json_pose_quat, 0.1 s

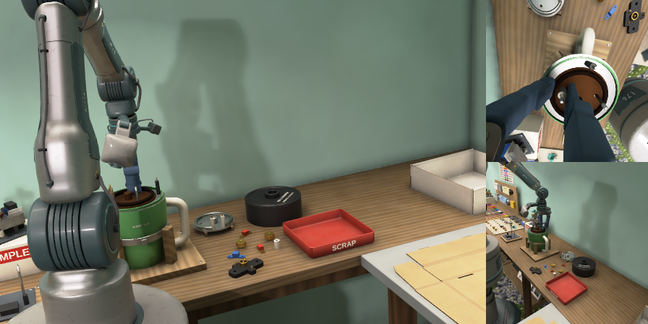R 469 56 186, -1 0 -100, -93 -36 1, 23. Camera -866 -457 681, 93 17 -31, 15 -98 -10
{"arm": {"position": [0.469, 0.056, 0.186], "rotation": [0.004, 0.825, -0.565, -0.003], "gripper": 0.023}}

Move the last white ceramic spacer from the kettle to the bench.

{"arm": {"position": [0.469, 0.055, 0.186], "gripper": 0.009}}
